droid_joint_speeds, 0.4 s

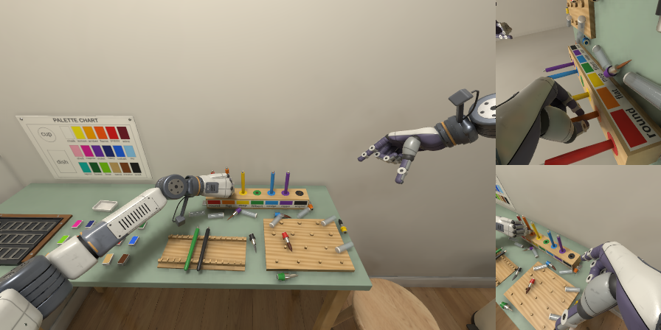R joints 91 65 -75 76 122 -73 7, 588 -330 261, -26 56 -79, 95 31 -9, 72, tips 15 -12 123, 15 106 124, 6 44 74, -10 40 66, -21 39 60. L joints 55 32 -56 78 91 -33 -104, 725 80 82, 85 -20 -49, 21 98 -4, 0, tips 16 -37 125, 16 -58 126, 7 -45 63, -10 -43 56, -22 -42 51. Torso joints 626. Base. Camera 139 1 557, 84 1 -55, 1 -100 0

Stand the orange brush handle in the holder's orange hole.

[0.00, 0.00, 0.00, 0.00, 0.00, 0.00, 0.00, 0.25, 0.000, 0.000, 0.000, 0.000, 0.000, 0.000, 0.000, 0.000, 0.000, 0.000, 0.000, 0.000, 0.000, 0.000, 0.000, -0.05, -0.02, 0.01, -0.04, 0.03, 0.02, -0.08, 1.00, -0.004, 0.034, 0.010, -0.004, -0.033, 0.010, 0.000, 0.000, 0.000, 0.000, 0.000, 0.000, 0.000, 0.000, 0.000, 0.000, 0.000, 0.000, 0.000]
